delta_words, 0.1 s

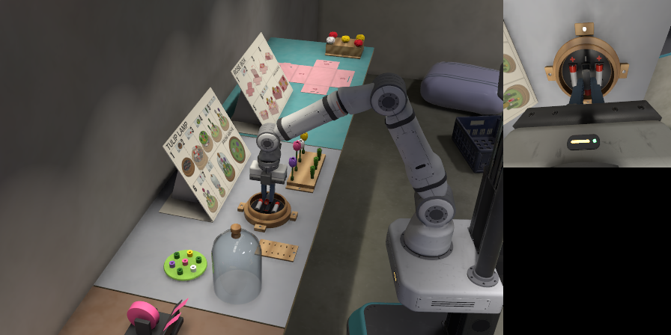R 41 1140 1523, -1 100 0, 97 1 -24, 13. Camera 1209, -1 56 83, 100 1 0

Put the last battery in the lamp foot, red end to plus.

R left 1 down 5 away 2 cw 2 close 13
